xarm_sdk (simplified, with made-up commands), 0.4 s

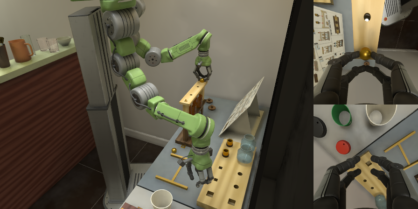R 369 -502 153, 0 0 -100, -48 88 0, 24, tips 19 -20 146, 18 20 147, -18 20 146, -18 -20 147. L 466 184 272, 3 6 -100, -91 42 0, 21, tips 18 17 146, 18 -20 146, -18 -5 141, -18 5 141. Base. Camera 277 -1140 878, -7 86 -51, 100 5 -6
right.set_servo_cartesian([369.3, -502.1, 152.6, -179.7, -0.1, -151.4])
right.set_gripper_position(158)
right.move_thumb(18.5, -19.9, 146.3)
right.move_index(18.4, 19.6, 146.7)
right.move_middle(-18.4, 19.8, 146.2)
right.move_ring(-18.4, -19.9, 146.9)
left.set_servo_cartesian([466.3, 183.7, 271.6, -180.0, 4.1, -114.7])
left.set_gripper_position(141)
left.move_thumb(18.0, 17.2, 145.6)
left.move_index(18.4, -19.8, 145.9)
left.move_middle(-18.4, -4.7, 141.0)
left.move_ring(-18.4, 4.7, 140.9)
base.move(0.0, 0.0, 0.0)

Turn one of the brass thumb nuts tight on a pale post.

right.set_servo_cartesian([369.5, -502.0, 152.7, -179.8, 0.0, -151.4])
right.move_index(18.4, 19.5, 146.7)
right.move_middle(-18.4, 19.7, 146.3)
right.move_ring(-18.4, -19.8, 147.0)
left.set_servo_cartesian([469.9, 180.8, 271.1, -180.1, 4.1, -134.3])
left.set_gripper_position(43)
left.move_thumb(18.1, -15.9, 126.1)
left.move_index(18.4, 27.4, 115.0)
left.move_middle(-18.4, 25.9, 119.5)
left.move_ring(-18.4, -25.9, 119.4)
base.move(-0.1, -0.1, 0.0)
